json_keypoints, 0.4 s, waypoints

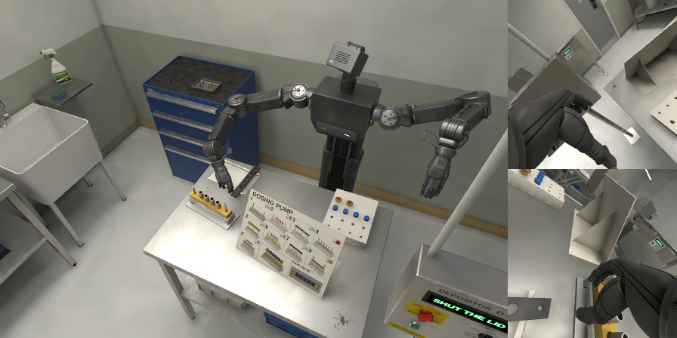R 533 -363 1026, 0 1 -100, 56 83 1, 45, tips 13 10 104, 20 68 105, 5 68 105, -8 34 56, -18 33 50. L 391 412 1303, 0 0 -100, -100 0 0, 81, tips 13 10 103, 18 -89 104, 3 -90 105, -11 -90 102, -24 -88 86. Base. Camera 1322 306 2197, -58 -38 -72, -50 87 -5
{"right": {"points": [532.9, -363.3, 1145.7, 515.2, -389.8, 1025.5, 551.7, -335.7, 1025.9], "thumb": [12.5, 10.4, 104.1], "index": [19.9, 68.3, 105.0], "middle": [5.2, 68.1, 104.8], "ring": [-8.0, 33.9, 55.6], "little": [-17.9, 32.9, 50.2]}, "left": {"points": [391.3, 412.1, 1423.1, 340.8, 412.0, 1303.2, 441.4, 412.0, 1303.0], "thumb": [12.6, 10.4, 103.3], "index": [17.7, -89.1, 104.2], "middle": [3.3, -89.6, 105.2], "ring": [-10.6, -90.1, 102.1], "little": [-23.7, -87.9, 85.7]}, "base": [0.0, 0.0, 0.000]}

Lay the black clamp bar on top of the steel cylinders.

{"right": {"points": [397.8, -361.1, 1084.1, 393.3, -392.8, 963.9, 399.6, -327.7, 964.3], "thumb": [12.6, 10.2, 104.1], "index": [19.9, 68.5, 105.0], "middle": [5.2, 68.2, 104.7], "little": [-17.4, 33.0, 50.0]}, "left": {"points": [391.5, 412.3, 1422.9, 341.0, 412.2, 1303.0, 441.6, 412.2, 1302.8]}, "base": [0.0, -0.1, 0.000]}
